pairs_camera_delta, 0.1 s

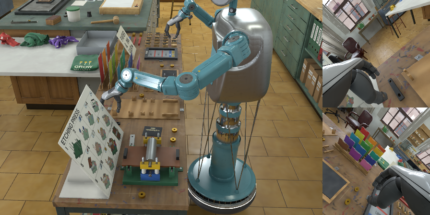R 75 -465 2134, 0 85 53, -100 -2 4, 27, tips 14 26 124, 21 68 125, 4 68 125. L -245 14 1601, 0 85 53, 100 -3 5, 50, tips 15 -14 124, 24 -79 126, 6 -79 126. Base. Camera 949, 0 -85 -53

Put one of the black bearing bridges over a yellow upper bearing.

R: position x=+0 y=+0 z=+0 grip=+1 thumb thumb_x=+0 thumb_y=+0 thumb_z=+0 index index_x=+0 index_y=+0 index_z=+0 middle middle_x=+0 middle_y=+0 middle_z=+0 | L: position x=+1 y=+26 z=+16 grip=+1 thumb thumb_x=+0 thumb_y=+0 thumb_z=+0 index index_x=+0 index_y=+0 index_z=+0 middle middle_x=+0 middle_y=+1 middle_z=+0
